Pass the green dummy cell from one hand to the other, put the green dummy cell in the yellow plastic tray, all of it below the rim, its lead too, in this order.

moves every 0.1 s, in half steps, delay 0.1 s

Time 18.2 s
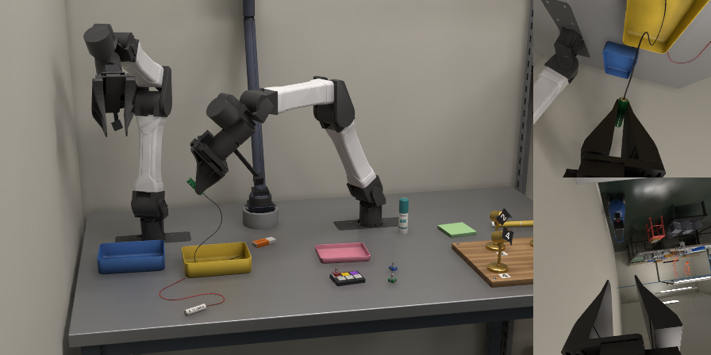C517 R416604658523550417597500526040 L451649697425566494510502400013

L528628465471512446500
L532614464471510446500
L538606467475504447500
L539600474481498448500
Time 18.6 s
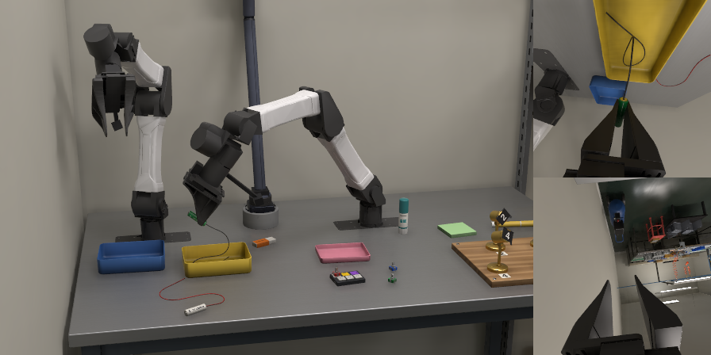C517 R416604658523550417597500526040 L453667694442581491503492400013

L542594482491492450500
L543586489496486453500
L543576497501482456500
L540564503505480463500
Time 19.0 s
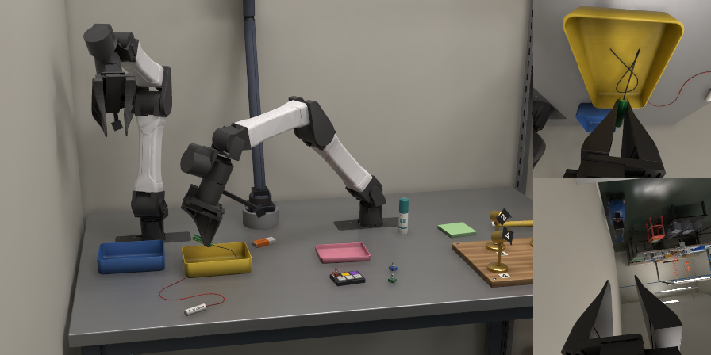C517 R416604658523550417597500526040 L456680691460590485503485401013

L533550508508482469500
L528538510506484476500
L521528508
hold
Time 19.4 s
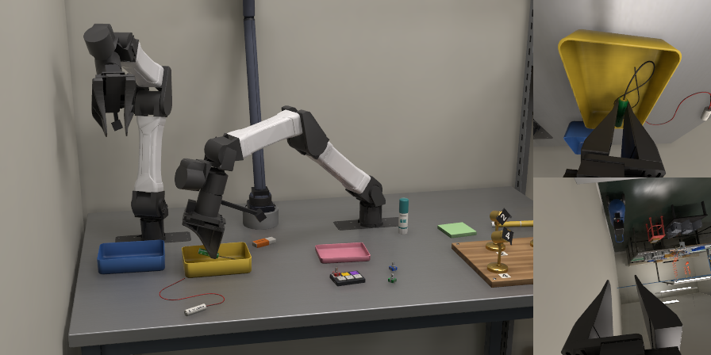C517 R416604658523550417597500526040 L460686691472595485507486401013

hold
hold
hold
hold
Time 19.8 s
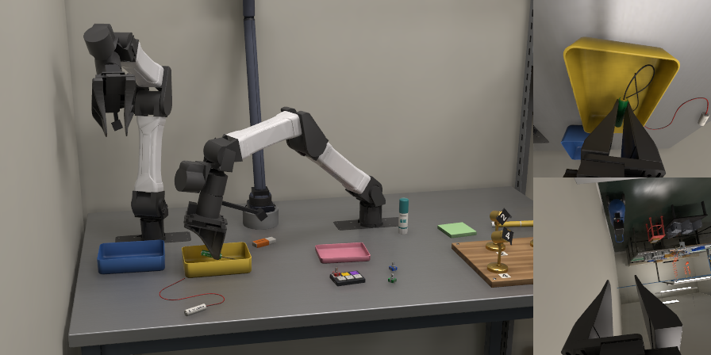C517 R416604658523550417597500526040 L461687691475596485509486401013

L504528507502498487500
L505540509504498483500
L505548509503498479500
L508552512504498478500
hold
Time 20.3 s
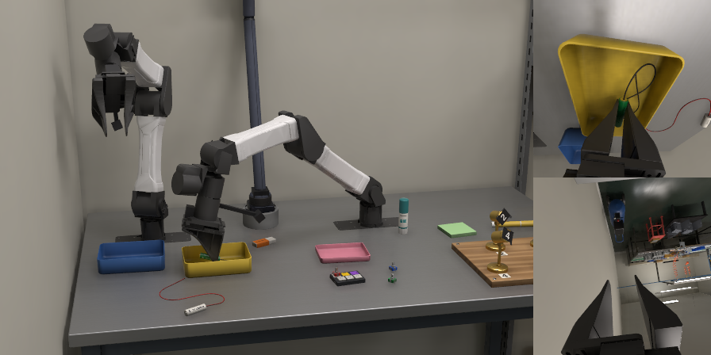C517 R416604658523550417597500526040 L460689691478596485509486401013

hold
hold
L511516506
hold
